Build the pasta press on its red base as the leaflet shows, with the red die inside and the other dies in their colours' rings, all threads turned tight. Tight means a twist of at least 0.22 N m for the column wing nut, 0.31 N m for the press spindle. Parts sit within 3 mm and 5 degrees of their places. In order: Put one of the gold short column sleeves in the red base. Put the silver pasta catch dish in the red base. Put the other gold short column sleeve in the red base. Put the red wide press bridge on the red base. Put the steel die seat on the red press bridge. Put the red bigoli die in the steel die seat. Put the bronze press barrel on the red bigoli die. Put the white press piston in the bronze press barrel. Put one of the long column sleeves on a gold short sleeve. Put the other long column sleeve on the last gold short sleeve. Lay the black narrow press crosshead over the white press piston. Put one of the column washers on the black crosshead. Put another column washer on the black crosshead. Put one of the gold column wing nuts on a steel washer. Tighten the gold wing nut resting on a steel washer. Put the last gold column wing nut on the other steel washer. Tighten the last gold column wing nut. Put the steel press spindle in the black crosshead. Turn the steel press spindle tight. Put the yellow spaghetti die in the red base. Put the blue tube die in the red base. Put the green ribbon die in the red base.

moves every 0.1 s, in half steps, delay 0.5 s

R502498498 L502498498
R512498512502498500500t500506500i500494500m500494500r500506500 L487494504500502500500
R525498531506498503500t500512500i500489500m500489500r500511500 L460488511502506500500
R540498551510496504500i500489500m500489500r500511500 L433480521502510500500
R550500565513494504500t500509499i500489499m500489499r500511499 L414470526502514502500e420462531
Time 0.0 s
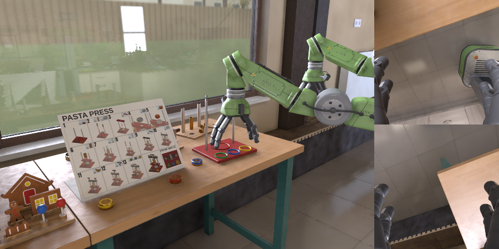C516 R640572583500600500405500469126t518426647i518574647m482574647r482426647e690530527 L539584493500600500595500531126t518574647i518426647m482426647r482574647e605549464

R548500565513494504500t500506500i500489500m500489500r500511500 L410454527500516502500
R540500551510496504500t500505500i500489500m500489500r500511500 L415438522500516502500
R527498531506498503500t500506500i500488500m500488500r500512500 L431434514500514502500
R514498511504498501500t500507500i500489500m500489500r500511500 L450444508499510504500
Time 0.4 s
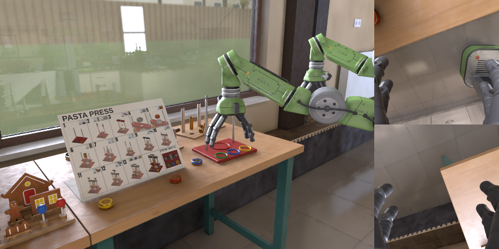C516 R644572589499600503405500468111t518437647i518564647m482564647r482436647e692531529 L531582495501600501596499527126t518574647i518426647m482426647r482574647e597546466

Rt500508500i500489500m500489500r500511500 L471464503501506504500
Rt500508500i500488500m500488500r500512500 L490482500
Rt500508500i500488500m500488500r500512500
R502498498t500509500i500488500m500488500r500512500
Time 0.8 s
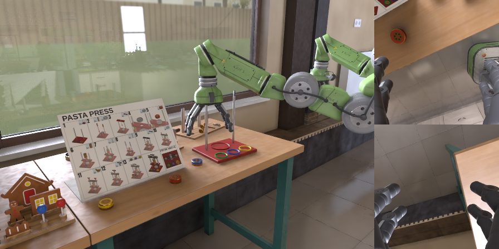C516 R652572600496599510406500465091t518444647i518551647m482551647r482449647e696533532 L514572500501600500599499517126t518574647i518426647m482426647r482574647e581533472

Rt500509500i500490500m500490500r500510500e497500504 L504498499500500500500e500492502
Rt500510500i500495500m500495500r500505500 L502498498
Rt500512500i500496500m500496500r500504500
Rt500505500
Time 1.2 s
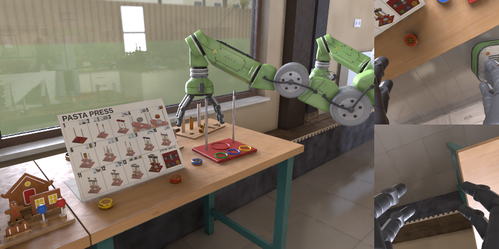C516 R652572600496599511407500464068t518454647i518537647m482537647r482463647e696534532 L510567501500600500599500514126t518574647i518426647m482426647r482574647e578530473

Rt500508498i500484496m500484496r500516496
Rt500502500i500499500m500499500r500501500
R502490498t500505499i500495499m500495499r500505499 L504490499
R502476498t500502501i500507502m500507502r500493502e500474502 L504476499e497478504
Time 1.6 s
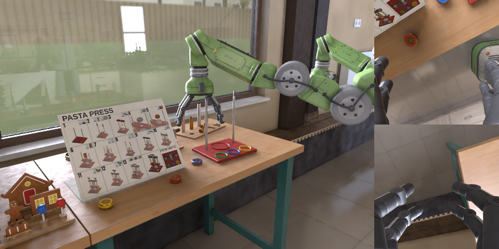C516 R652572600496599511407500464047t518466647i518529647m482529647r482471647e696534532 L510567501500600500599500514126t518574647i518426647m482426647r482574647e578529473

R502462498e500458502 L504460499e497464504
R504460499i500504501m500504501r500496501e500458502 L502456498e497460504
R505474497i500502500m500502500r500498500e499476506 L505472497
Re497490506
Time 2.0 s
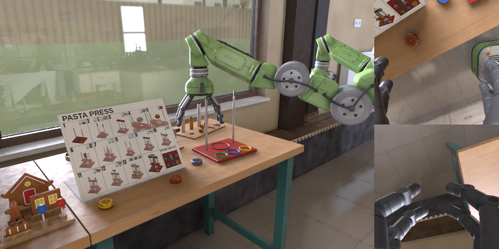C516 R652571600496599511407500464035t518472646i518523646m482523646r482477646e696533532 L510567501500600500599500514126t518574647i518426647m482426647r482574647e578528473

R502498498
hold
hold
hold
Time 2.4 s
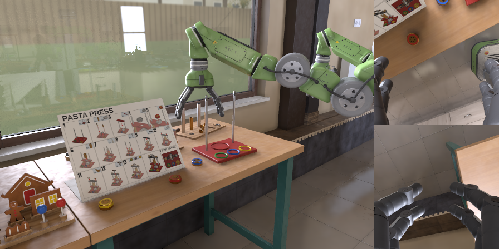C516 R652564600496599511407500464037t518473647i518526647m482526647r482474647e696526532 L510560501500600500599500514126t518574647i518426647m482426647r482574647e578521473

B501501501
B505503503
B511506506
B519510511
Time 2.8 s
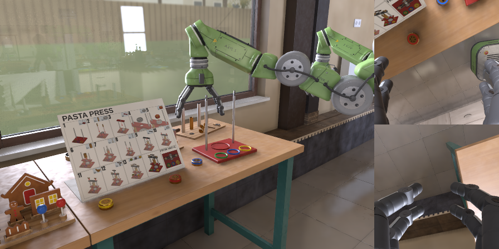C516 R652565600496599511407500464038t518473647i518527647m482527647r482473647e696526532 L509560501500600500599500514126t518574647i518426647m482426647r482574647e578521473

B526515515
B532519519
B537522522
B543524525
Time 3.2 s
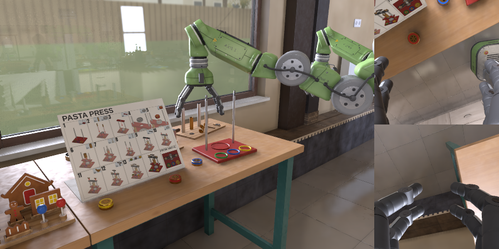C516 R650564601496599511407500464038t518473647i518527647m482527647r482473647e693526534 L508559500500600500599500515126t518574647i518426647m482426647r482574647e576521474

B547527527
B550529529
B552531531
B554532532
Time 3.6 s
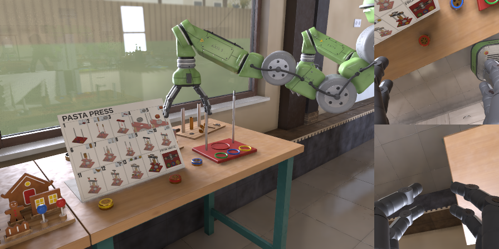C516 R631565609495599510409500459038t518473647i518527647m482527647r482473647e678526544 L494560501500600500598500520126t518574647i518426647m482426647r482574647e564521478

B555532533
B554532533
B553532532
B551531530
